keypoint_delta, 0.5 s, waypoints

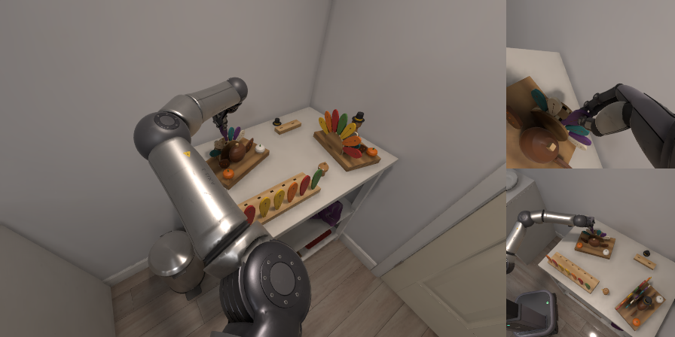R -114 414 632, 11 98 16, -77 -2 63, 1, tips 13 31 104, 20 45 105, 5 44 105, -9 36 47. Base. Head -78 45. Camera 1454, 0 71 71, 100 0 0

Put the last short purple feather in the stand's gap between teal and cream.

R493518509496499505503499499t502514494i498493497m500492496r500500500
